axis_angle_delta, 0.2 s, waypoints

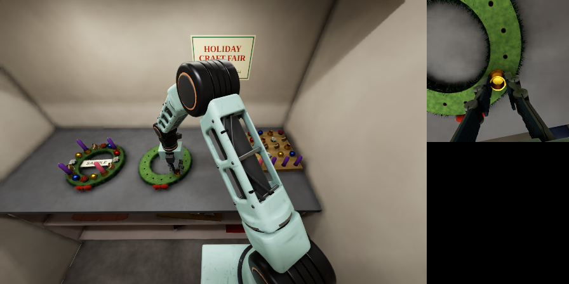R 451 314 59, 0 0 -100, 1 -100 0, 26. Base. Camera -1 133 726, 70 0 -72, -1 -100 0

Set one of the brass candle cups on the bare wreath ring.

position: 0.0 0.0 -0.4; rotation: 0.43 0.34 -0.84 0.1; gripper: 1.7
base: 0.0 0.0 0.0
